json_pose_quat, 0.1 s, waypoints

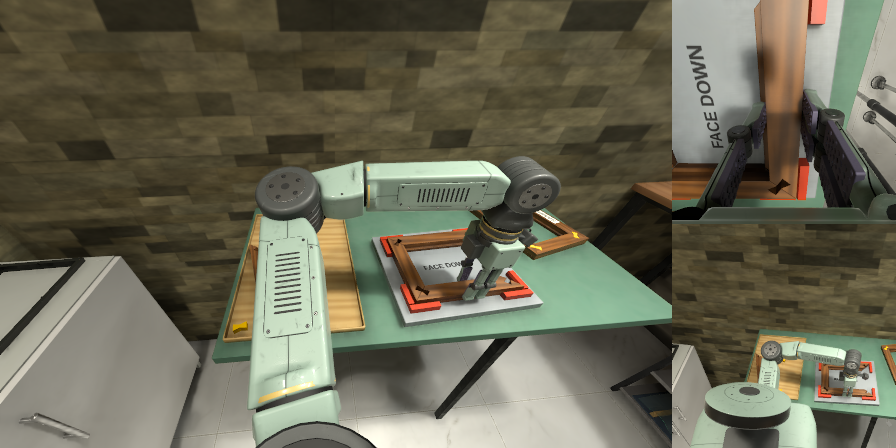R 518 -365 53, 0 0 -100, -100 4 0, 33. Base. Camera 240 -16 490, 77 -15 -62, -19 -98 0
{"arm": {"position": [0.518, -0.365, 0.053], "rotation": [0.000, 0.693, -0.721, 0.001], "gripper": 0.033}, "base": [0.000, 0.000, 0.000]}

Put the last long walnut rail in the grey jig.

{"arm": {"rotation": [-0.001, 0.697, -0.717, 0.000], "gripper": 0.045}, "base": [-0.001, 0.000, 0.000]}
